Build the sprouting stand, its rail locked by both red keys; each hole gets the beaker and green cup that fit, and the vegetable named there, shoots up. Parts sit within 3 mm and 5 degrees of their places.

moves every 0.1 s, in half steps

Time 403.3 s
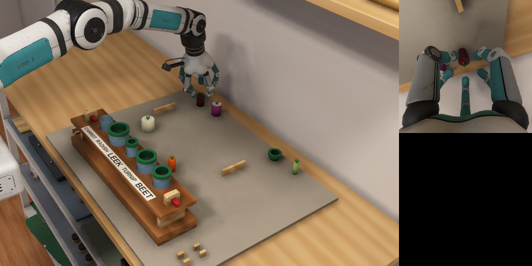C536 R510707593515597518560477577053t500465646i533490647m520528646r480528647l466489646e438617506

R500522496t500504500i495501500m497496500r503495500l504501500
R500522496t500504500i495501500r503495500l504501500
R500518496t500504500i495502500m497496500r503495500l504501500
R500512496t500504500i495502500m497496500r504496500l504501500
R500506496t500504500i495502500m497496500r504496500l504501500
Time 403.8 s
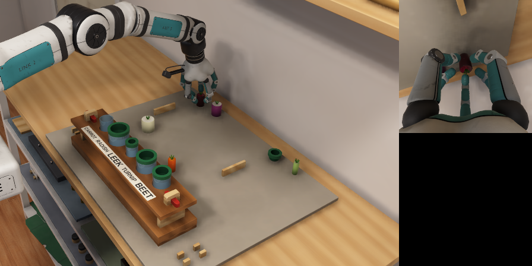C536 R510712593515597518560477577040t500471646i526492647m517523647r484521647l472491646e438621506

Rt500504500i495502500m497496500r504495500l504501500
R498498496t500504500i495502500m497496500r503495500l504501500
Rt500504500i495502500m497496500r503495500l504501500
Rt500504500i495502500m497496500r503495499l504502500
Rt500504500i494502499m497496500r504495499l504502500
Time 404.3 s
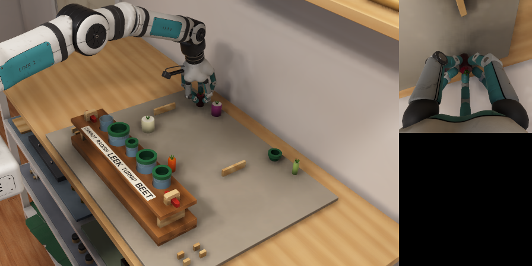C536 R510713593515597518560476577027t500477646i520494647m513518647r488516647l477492646e438621506

Rt500504500i499500499m497496500r501499499l504502500
Rt500504500m497496500l504501500
Rt500499500m500500499l505501500
Rm500500499l505501500
Rt500502499i498501499m498497498r502498499l501500499
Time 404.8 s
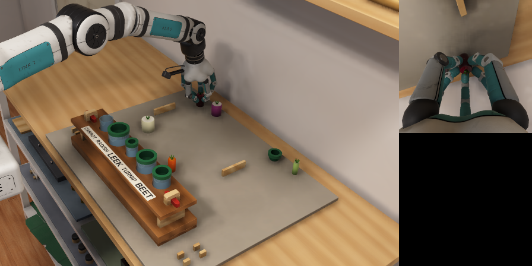C536 R510712593515597518560476577027t500478647i521493647m513517647r488516647l482494647e438621506

Rt500506498i493502497m494492497r505494497l505502497
Rt500510496i489504494m491488494r507490494l509503494
Rr507490494l510503494
Ri489504495r507491494
R500496496r508491494
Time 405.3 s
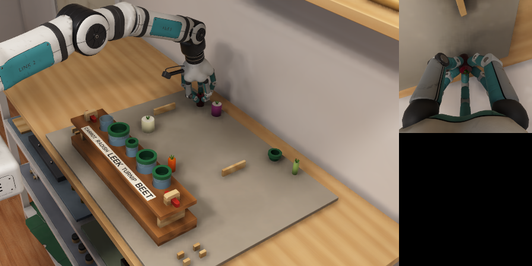C536 R510713593515597518560477577023t500480647i519494646m511515647r488514646l482494646e438621506

R499482492t500509496l510504495
R496468484m492489493
R492464463i489503494
R487468439m492488493
R484468423i488504494r508490494l511504495
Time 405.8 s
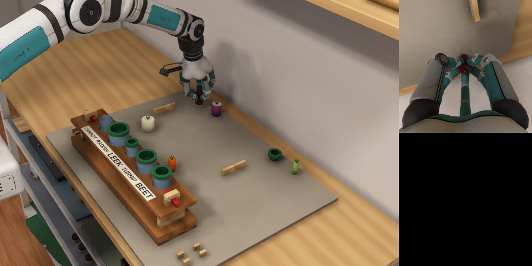C536 R508705584515597518560476577023t500480647i519494646m511515647r489515646l482494646e437605503

R480468410
R481470397500502500500
R478470390
R475468382
R475466380
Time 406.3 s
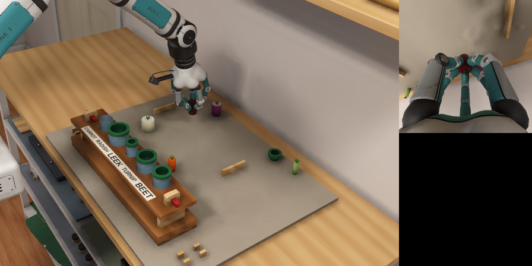C536 R503697555516597519560475576022t500480647i519494646m511515647r489514646l482494646e433579488

R475466378
R475468378
R477468380
R477466380
R475466380
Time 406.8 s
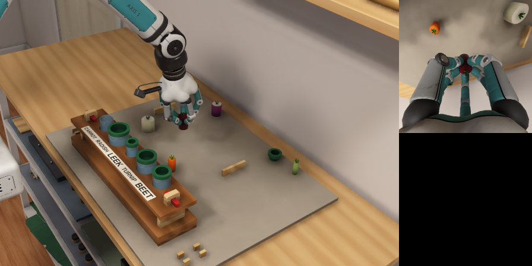C536 R497688522516597519560475576022t500480647i519494646m511515647r489514646l482494646e425561469

R475466380t500510495i488503494m491488493r508491494l510503495
R477468380
R477468380
R477466380
R477466380
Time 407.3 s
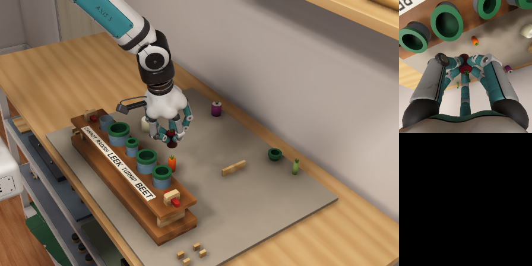C536 R490679489516597519560475576022t500480647i519493646m511515647r489514646l482494646e412550451

R477468382
R479478396
R483490415
R490506447
R497518476
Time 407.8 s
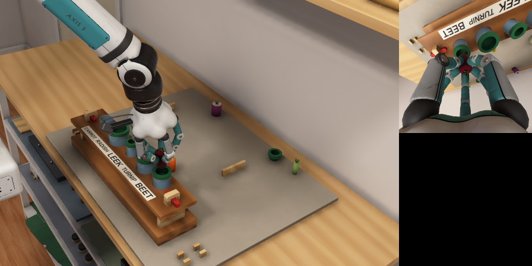C536 R486677467516597519560475576022t500480647i519493646m511515647r489514646l482494646e403547442

R501514494
R500504498498500500500
hold
hold
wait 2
R500500500
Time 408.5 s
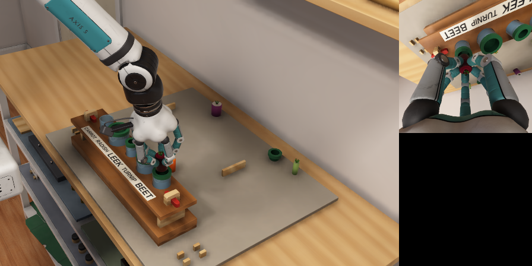C536 R486678467515597518560476576022t500480647i519493646m511515647r489514646l482494646e404547443

R500500502
Rt499510495m491488492r507491494l509504495
hold
R500500498
hold
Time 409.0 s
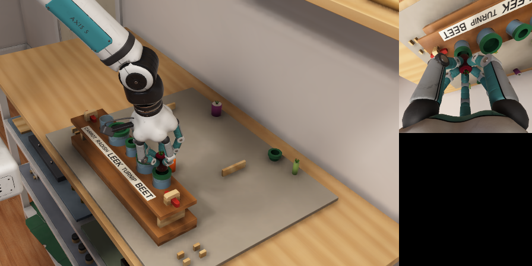C536 R486679467515597518560476576022t500480647i519493646m511515647r488514646l482494646e404547443

R500500498
R500504498
R500508498498498500500
R500510498
R500510500
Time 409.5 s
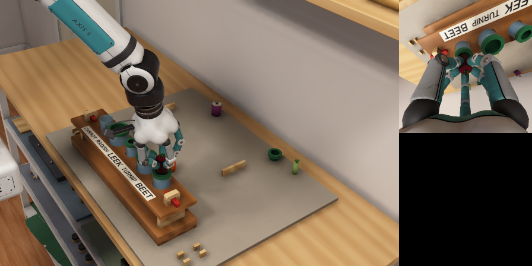C536 R487680467515597517559477577022t500480647i519493646m511515647r488514646l482494646e406548443

R498510498
R498508498
R498508498
R498508498t499511495m491487492l509503496
R500508498
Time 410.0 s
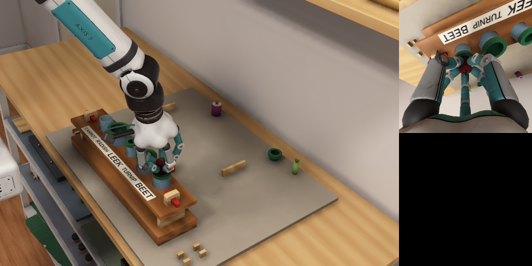C536 R486683467515597517559477577022t500480647i519493646m511515647r488514646l482494646e408548444

R500508498
R498508498
R498508498
hold
hold
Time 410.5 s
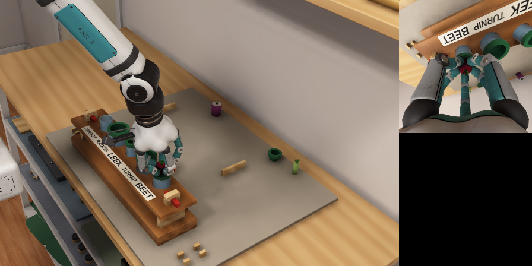C536 R487685467515597517559477577022t500480647i519493646m511515647r488514646l482494647e410549444

R498500498t499508496i492502496m493490494r506493496l507503497
Rt500503499i497501499m498497498r502498499l502501499
R498500498t500499500i501500500m500501500r500501500l499500500
hold
Rt500499500i501499500m500500499r500500499
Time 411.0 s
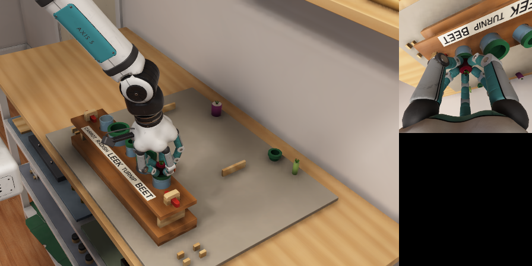C536 R486685467515597517559477577026t500479647i520494647m512517647r487516647l480494647e410549444

Rt500499500m501500500r499500500l499499500
Rt500497500i503499500m502502500r498502500l497499500
Rt500492500i506498500m505506500r496506500l493497500
Rt500491500l494498500
Rt500491500
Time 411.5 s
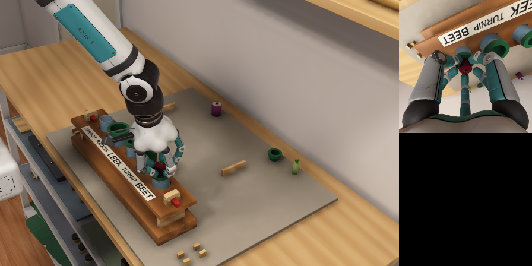C536 R486685467515597517559477577036t500474646i525492647m515521647r484520647l475492647e410549444

Rt500493500
Rt500499500r500501500
Ri503499500m501502499r499503500l497499500
R498482500t500498501i506498500m503504500r497505500l494498500
R500464504t500494500i508498500m505507500r495507500l491497500
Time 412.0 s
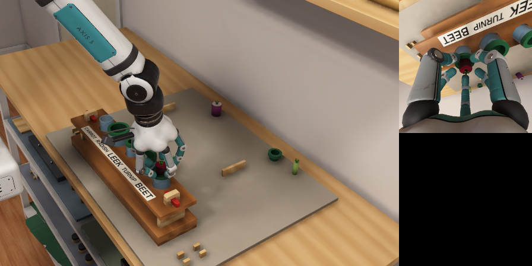C536 R486684467515597517559477577044t500469647i528490647m517524647r482524647l472491647e409548444

R510452533i507498500r496506500l493498500
R521452566
R532478595
R538510613
R541526620
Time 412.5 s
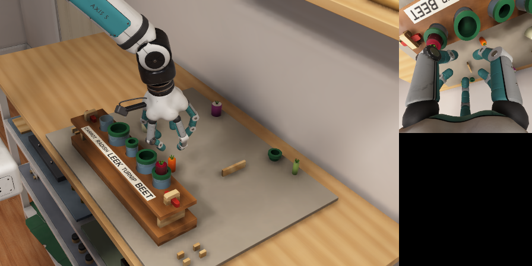C536 R493677487515597517560478577058t500463646i535489647m522530647r479530647l465489647e411550450

R541528620
R539528619
R539528619
R541528618502500498500
R541528618
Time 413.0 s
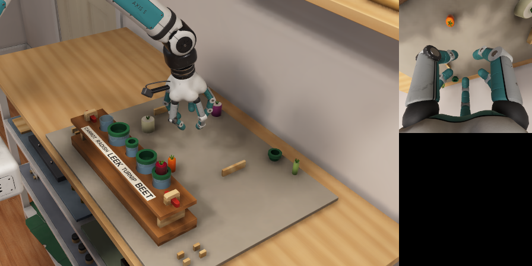C536 R504685521515598516560478577058t500463646i535488647m522530647r478530647l465489647e426561467

R539528619
R539528619504502498500
R541528618
R541528616502500498500
R538526611
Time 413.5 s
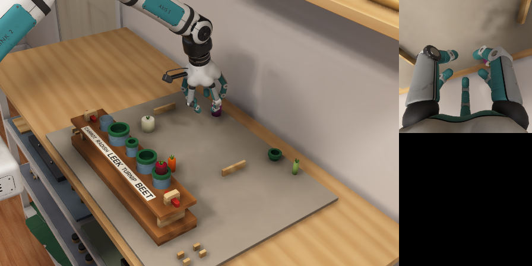C536 R514693554516597516560477577058t500463646i535488647m522530647r478530647l465489647e437582486

R535524603
R532524589
R528528575
R523528560
R512528535
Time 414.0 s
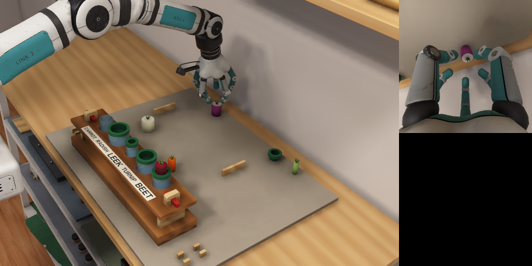C536 R522701578516597516560477577058t500463646i535488647m522530647r478530647l465489647e443609499

R505524512
R502512498
hold
hold
hold
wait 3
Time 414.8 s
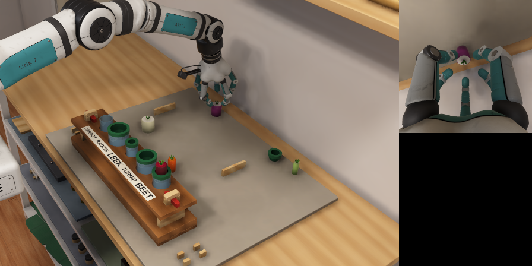C536 R523705580517597517560476577058t500463646i535488647m522530647r478530647l465489647e443614500

R497496494
hold
hold
hold
R500508498t500502501i497501500m498497500r502497500l503501500
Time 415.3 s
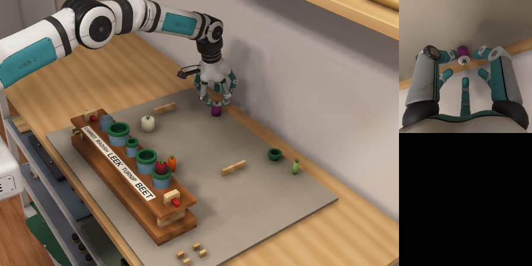C536 R523705580517597517560476577058t500463646i535488647m522530647r478530647l465489647e443613500

R502520498500500498500t500504501i495502500m497495500r503495500l505502500
R500526496t500505500i495502500m496495500l505502500
R500522498t500506500i495502500m496495500r503495500l505502500
R500518498t500506500i495502500m496495500r504495500l505502500
R500514496t500506500i495502500m496495500l505502500
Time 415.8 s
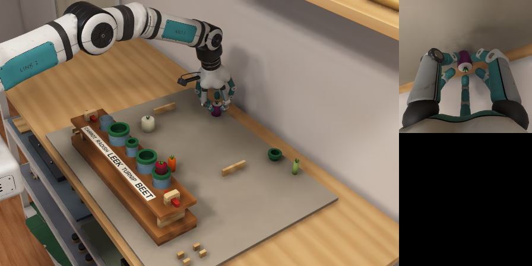C536 R523711580517597517560476577044t500470647i529491647m517524647r482524647l471491647e444617501

R500506496t500506500i495502500m496495500r504495500l505502500
Rt500506500i494502500m496495500r504495500l506501500
Rt500506500i494501500m496495500r504495500l506501500
Rt500506499i494501499m496494499r504495499l506502499
Rt500501499i497501500m499499499r501499499l506502500
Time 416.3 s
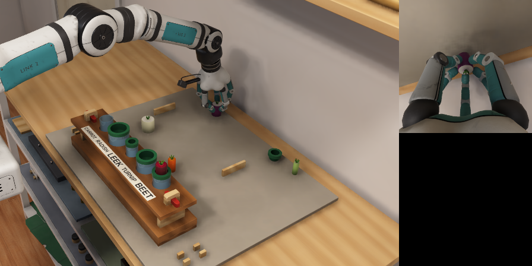C536 R523712580517597517560476577031t500476648i523493647m513519648r486519648l478493647e444618501

Rt500505498i496501498m497495497r503495497l504501498
Rt500508496i491503496m494491495r506492495l508503496
R497484494t500511495i487504493m491487492r509488493l512504493
R493470487t500511495i486504493m490487492r509488493
R484462467
